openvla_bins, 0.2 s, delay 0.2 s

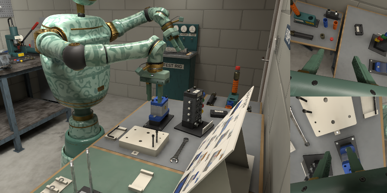R 39 9 957, 1 93 36, -86 -18 48, 37. L 196 -267 1293, 52 85 5, -44 31 -84, 67. Base. Camera 506, 0 -93 -35

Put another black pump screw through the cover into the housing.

129 152 97 128 106 120 85 128 128 128 128 128 128 155 128 128 128
